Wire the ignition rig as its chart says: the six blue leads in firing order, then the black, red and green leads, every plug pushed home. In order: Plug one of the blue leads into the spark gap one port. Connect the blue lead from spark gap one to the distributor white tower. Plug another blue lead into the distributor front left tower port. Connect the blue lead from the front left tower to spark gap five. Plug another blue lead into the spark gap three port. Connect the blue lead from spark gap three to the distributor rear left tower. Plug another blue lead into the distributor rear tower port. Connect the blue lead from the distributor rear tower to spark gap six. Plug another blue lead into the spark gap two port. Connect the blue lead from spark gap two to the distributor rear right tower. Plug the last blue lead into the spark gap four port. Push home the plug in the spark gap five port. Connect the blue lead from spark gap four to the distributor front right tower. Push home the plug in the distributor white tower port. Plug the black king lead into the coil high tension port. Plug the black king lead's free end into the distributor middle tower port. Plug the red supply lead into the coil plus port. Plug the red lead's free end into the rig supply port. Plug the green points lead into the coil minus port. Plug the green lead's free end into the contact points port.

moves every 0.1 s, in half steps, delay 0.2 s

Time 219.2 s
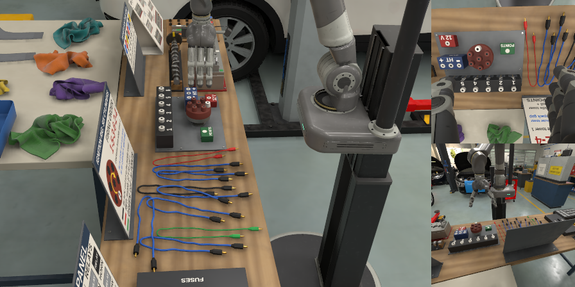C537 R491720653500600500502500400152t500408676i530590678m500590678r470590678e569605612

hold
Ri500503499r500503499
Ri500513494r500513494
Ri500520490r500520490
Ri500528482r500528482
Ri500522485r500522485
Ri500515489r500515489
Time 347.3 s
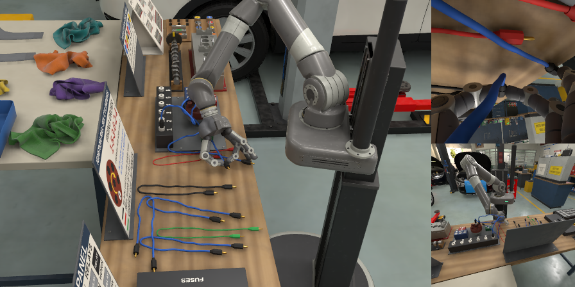C537 R516786602535576445591487539009t500481658i530595676m500513660r470594676e547659676

hold
hold
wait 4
Rt500511495i500498501m500484491r500499500
Rt500509495i500497501m500486492r500498501
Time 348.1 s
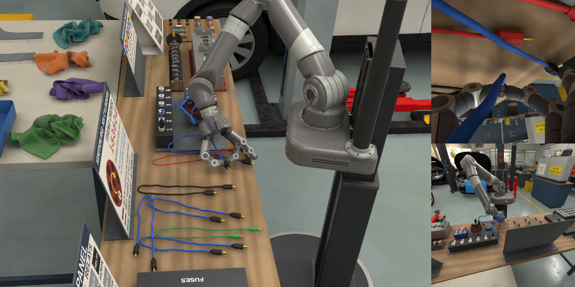C537 R516786602535576445591487539009t500481658i530595676m500513660r470594676e547659676

R499492503t500508496i500498501m500487493r500499500
R496482506t500510494i500499500m500485491r500501500e514492502
R495464513503498503500t500509495i500499500m500486492r500501500e525474493
R496442521509496505500t500508496m500487493e538446472
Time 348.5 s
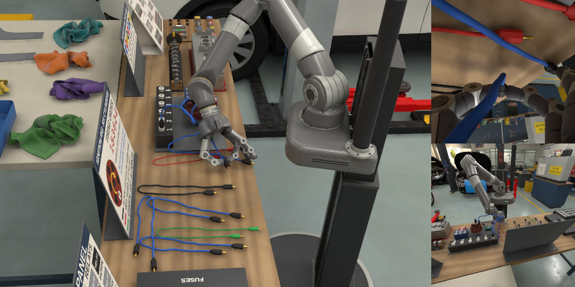C537 R516784603535576445591487539009t500481658i530594677m500513661r470593677e547658676

R501424522517492508500i500501500e548422450
R506416519523486512500t500509495m500486492
R510416517526484515500t500511494m500484490e564408412
R509418516528484514500t500512493m500481489e573426423
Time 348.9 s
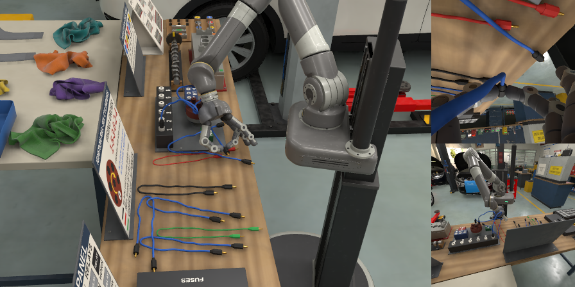C537 R516771608532583454590488542009t500481658i530594676m500513661r470594677e556647670

R511424515525484513500t500515492m500478486e574448445
R511434515523486512500t500516490m500476484e567458448
R508442514520488511500t500517490m500475483e560458434
R507448510517488510500e556464429
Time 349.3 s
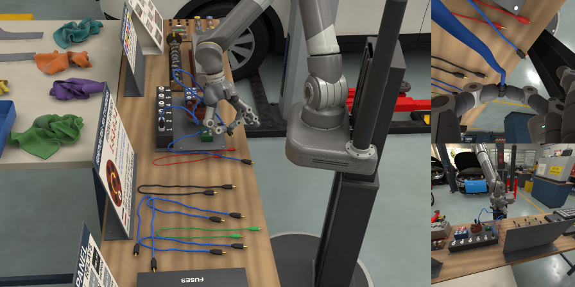C537 R518754612526593476586489550008t500481659i530594676m500513661r470594677e572630654

R508454507515490509500e550478451
R507460510513490510500e546490486
R506462513512490508500e543500513
R503458516513488510500e539510533
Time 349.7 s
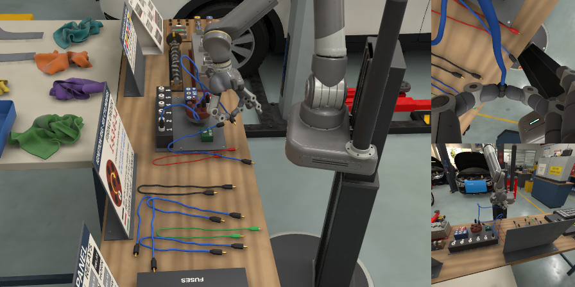C537 R519743614519598490583489555008t500481659i530594676m500513660r470594677e585622640

R495454528515482513500e542516545
R488454547515476513500e536524561
R478466564514470511500e524526559
R470476575512466512500e517532562
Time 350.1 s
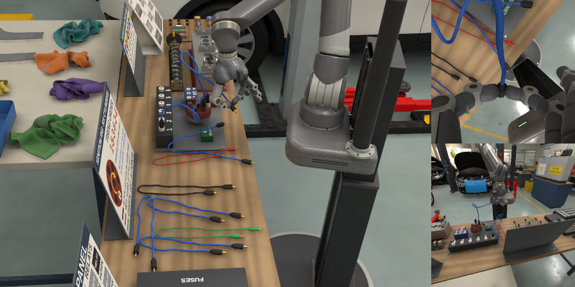C537 R519733620511599502577490564008t500481659i530594676m500513660r470594677e595624647

R467482578512464512500e517532558
R468482580510464513500
R468482580508466512500
R468482580508466512500e527536549
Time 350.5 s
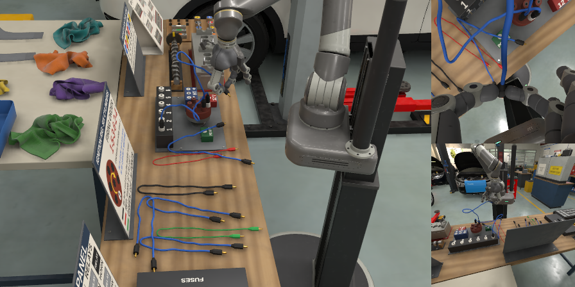C537 R512728636499599512559491580008t500481659i530594676m500513660r470594677e600631661

R468482580508464514500e529548559
R467482583507464515500
R466484581505466515500
R465486577504466518500
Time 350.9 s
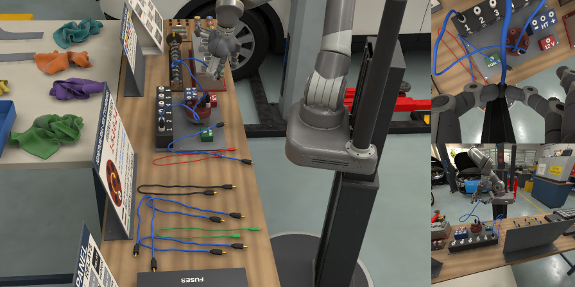C537 R505724654486598514536492593008t500481659i530594676m500513660r470594677e607639671

R457492574504466518500
R446498570503470521500
R436508562502472523500e501558552
R430514558501472526500e496568559
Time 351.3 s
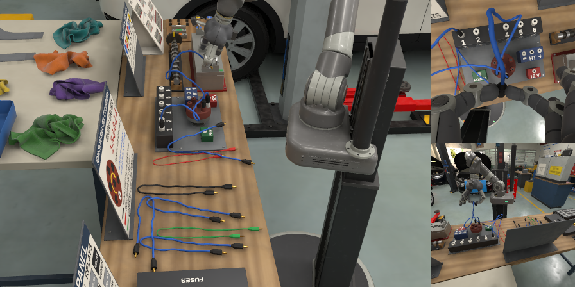C537 R495721671471595510512493599008t500481659i530594676m500513660r470594677e613647680

R427516557500472529500e492574556
R424516556497472528500e488580556
R424516556495472528500e481588555
R424518556494472527500e477584547
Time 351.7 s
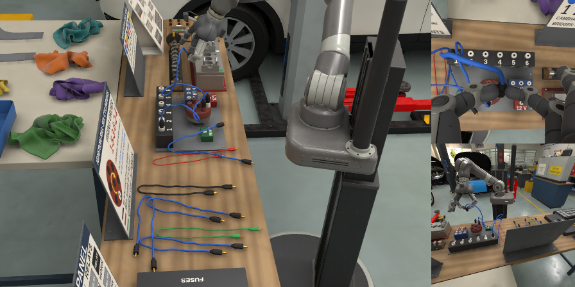C537 R479724683452588501491494599008t500481659i530594676m500513660r470594677e611661691

R428522554493474527500
R433530546493474527500
R447550528490474526500
R458568510489472525500
